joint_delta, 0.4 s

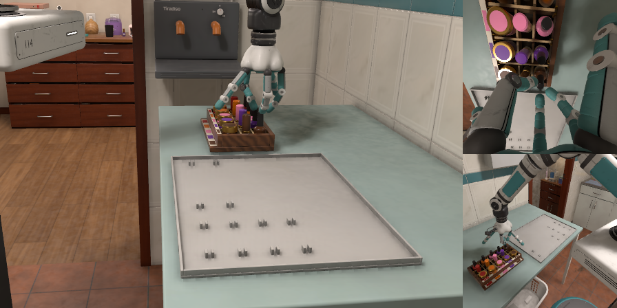R joints -35 49 89 0 42 72, 547 342 109, 1 0 -100, 80 -59 1, 22, tips 0 -19 146, 112 -37 130, 11 15 147, -11 16 146, -112 -36 130. Torso joints 858. Base. Camera 569 -847 394, -7 94 -33, 100 9 3

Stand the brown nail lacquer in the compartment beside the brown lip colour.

R507385570501546493499t500499500i501500499m500500500r500500500l499500500 B500500500
